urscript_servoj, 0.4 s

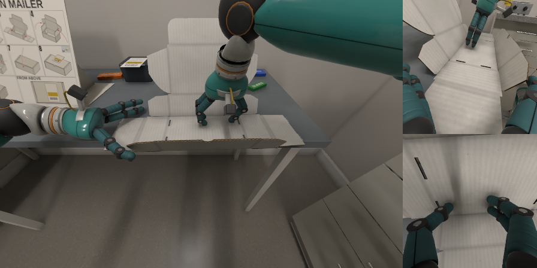R joints 62 30 -56 95 45 -88 -24, 489 -48 781, 24 5 -97, -4 100 4, 62, tips 0 -40 145, 12 38 146, -12 41 147. L joints 20 35 -11 84 110 -65 5, 450 154 789, 22 -93 -28, -97 -24 4, 126, tips 0 103 126, 12 -102 129, -12 -99 132. Torso joints 466. Base. Head 0 45. Camera 188 0 1018, 71 0 -70, 0 -100 0
servoj([1.0826, 0.5259, -0.9817, 1.6638, 0.7888, -1.5339, -0.4234]) # right
rq_move(129) # right
set_thumb([0.000, -0.040, 0.145]) # right
set_index([0.012, 0.038, 0.146]) # right
set_middle([-0.012, 0.041, 0.147]) # right
servoj([0.3539, 0.6159, -0.1951, 1.4676, 1.9181, -1.1299, 0.0878]) # left
rq_move(0) # left
set_thumb([0.000, 0.103, 0.126]) # left
set_index([0.012, -0.102, 0.129]) # left
set_middle([-0.012, -0.099, 0.132]) # left
set_torso([0.466])
set_base([0.000, 0.000, 0.0000])
set_head([-0.0007, 0.7831])

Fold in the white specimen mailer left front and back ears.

servoj([1.0729, 0.5219, -0.9934, 1.6511, 0.7772, -1.5194, -0.4252]) # right
rq_move(126) # right
set_thumb([0.000, -0.040, 0.146]) # right
set_index([0.012, 0.042, 0.147]) # right
servoj([0.4939, 0.5977, -0.2416, 1.3103, 1.9383, -1.2598, 0.0223]) # left
set_thumb([0.000, 0.102, 0.125]) # left
set_middle([-0.012, -0.103, 0.128]) # left
set_base([0.000, 0.000, -0.0003])
